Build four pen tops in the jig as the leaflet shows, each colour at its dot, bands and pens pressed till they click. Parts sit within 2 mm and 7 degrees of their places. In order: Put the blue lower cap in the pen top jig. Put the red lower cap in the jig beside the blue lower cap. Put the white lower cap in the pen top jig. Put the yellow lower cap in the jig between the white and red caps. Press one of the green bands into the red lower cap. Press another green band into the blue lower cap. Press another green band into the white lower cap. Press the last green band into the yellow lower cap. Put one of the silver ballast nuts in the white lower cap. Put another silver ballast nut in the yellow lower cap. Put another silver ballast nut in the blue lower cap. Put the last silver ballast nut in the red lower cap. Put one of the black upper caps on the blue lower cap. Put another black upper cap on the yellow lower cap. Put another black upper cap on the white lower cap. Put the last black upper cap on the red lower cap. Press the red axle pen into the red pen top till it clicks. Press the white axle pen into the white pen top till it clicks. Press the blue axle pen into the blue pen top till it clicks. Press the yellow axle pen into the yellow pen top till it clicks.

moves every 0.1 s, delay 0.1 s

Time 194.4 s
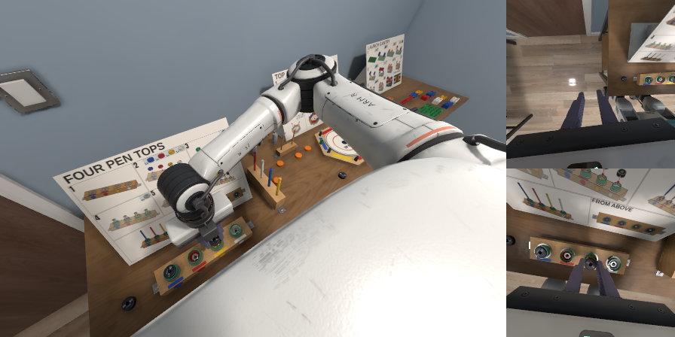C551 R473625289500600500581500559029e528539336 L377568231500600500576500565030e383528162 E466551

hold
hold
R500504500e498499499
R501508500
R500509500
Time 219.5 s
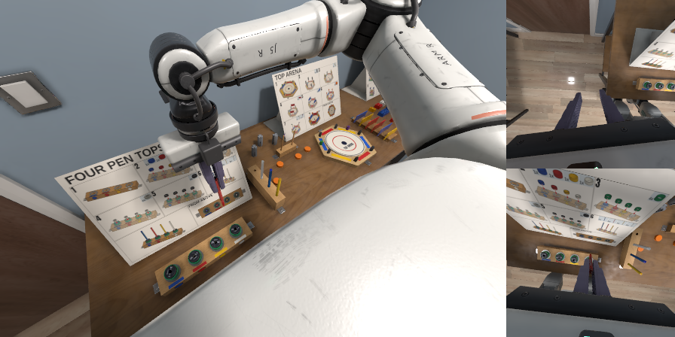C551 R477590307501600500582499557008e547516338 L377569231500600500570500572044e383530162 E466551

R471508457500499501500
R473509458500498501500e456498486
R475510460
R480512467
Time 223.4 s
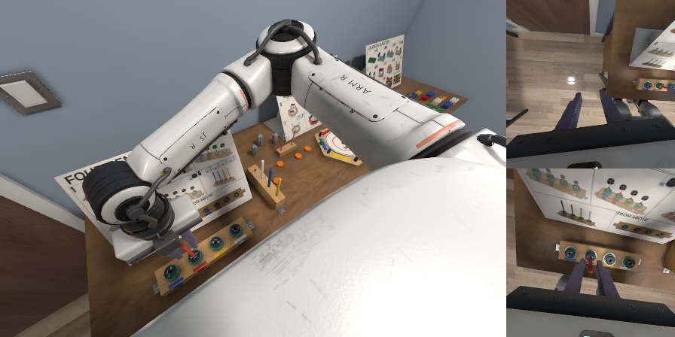C551 R459614280500600500581500559028e513526329 L377568231500600500570500572044e383530162 E466551

R500484500e503488500
R501475502e506485501
R504470505e511484503
R512472515e521486508
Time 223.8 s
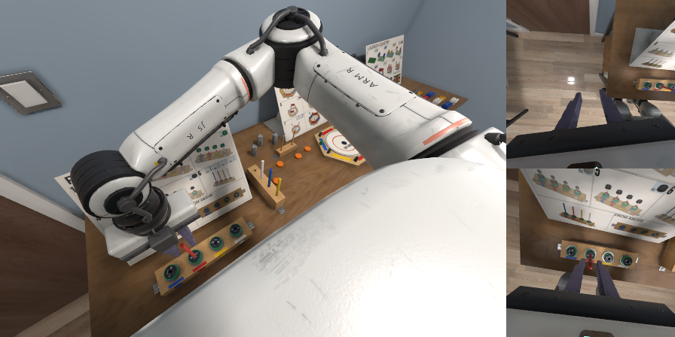C551 R459608280500600500581500559028e514522329 L377569231500600500570500572044e383530162 E466551

R520478526e533488513
R526486534
R529492539
R531497540500499499500
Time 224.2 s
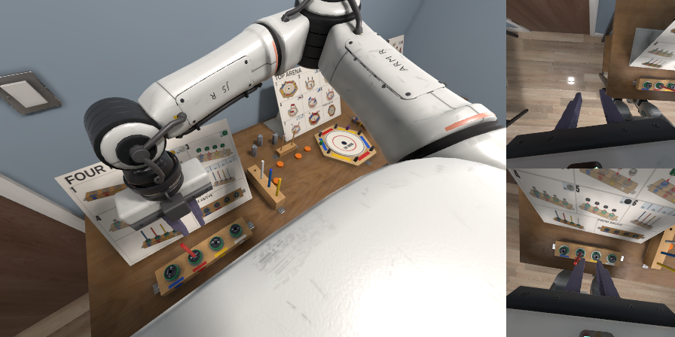C551 R467598291499600500581501559028e528517334 L377569231500600500570500572044e383530162 E466551

R531499541
R530499541500500499500
R530499541
R530500541500501499500e542502499
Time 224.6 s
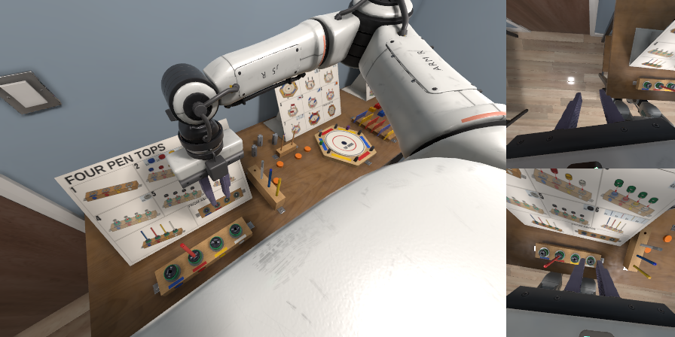C551 R481596308499600500581501559028e549519338 L377569231500600500570500572044e383530162 E466551

R531500541
R530499541501501500500
R530500540501502500500
R530502539
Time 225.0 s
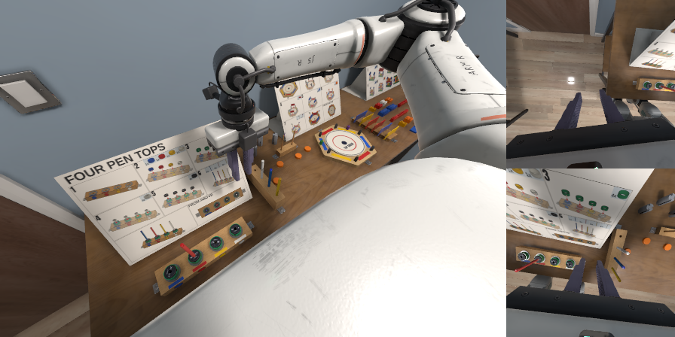C551 R494596326499600499581501558028e569521337 L377568231500600500570500572044e383530162 E466551

R529504537
R523506531
R516508523
R509509512
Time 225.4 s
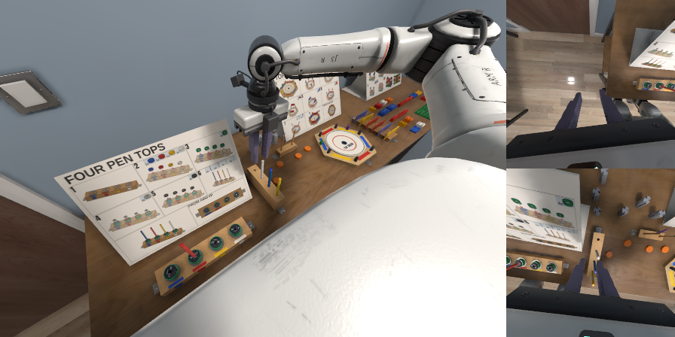C551 R506597342499600499582501557028e581525334 L377568231500600500570500572044e383530162 E466551

R503509504e499499500
R500506501
R499502500
R500501500
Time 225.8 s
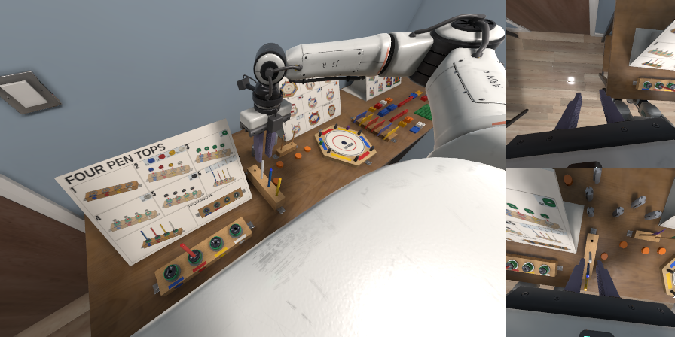C551 R508601345500600500582500557028e582526334 L377569231500600500570500572044e383530162 E466551

R500501500
hold
hold
R500510500
R499521500
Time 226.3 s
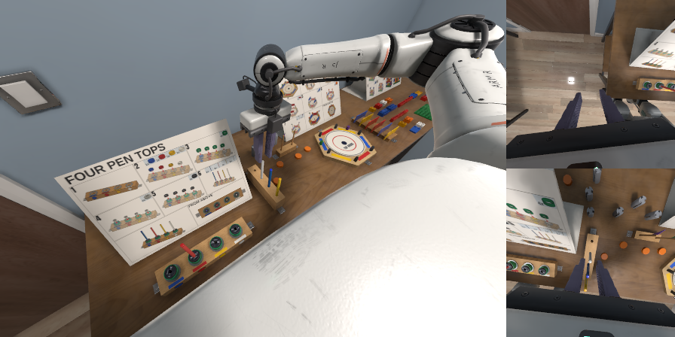C551 R508602345500600500582500557028e582527334 L377569231500600500570500572044e383530162 E466551

R499527500
R500526500
R500519500
R500511500
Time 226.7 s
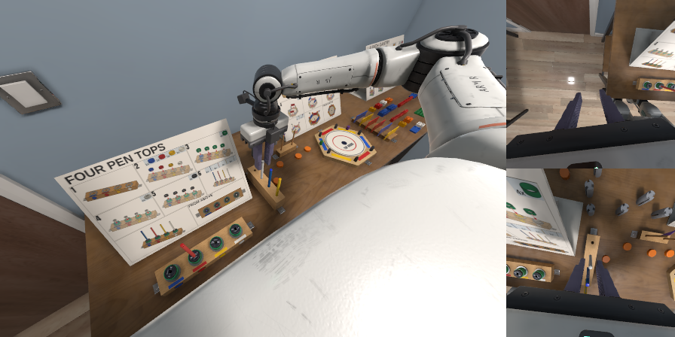C551 R508612345500600500582500557028e581530335 L377569231500600500570500572044e383530162 E466551

R500506501
hold
R500500500
R500500500500501500472
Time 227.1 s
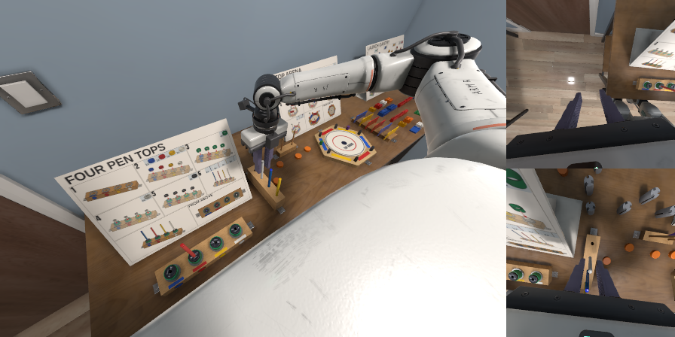C551 R508615346500600500582500557028e581531335 L377569231500600500570500572044e383530162 E466551

hold
R500500500
hold
hold
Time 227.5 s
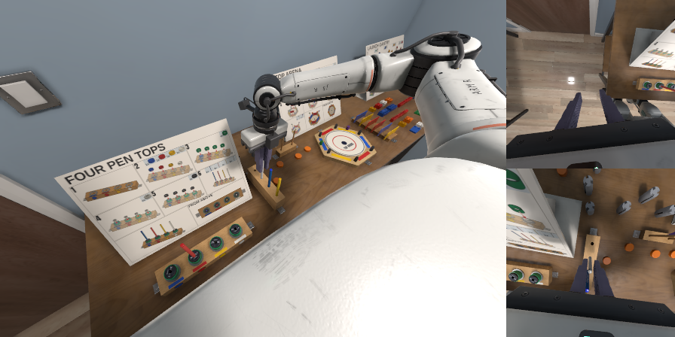C551 R508615345500600500583500556008e581531335 L377569231500600500570500572044e383530162 E466551

hold
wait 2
R501492500
R501482500
R500470500 L500500500
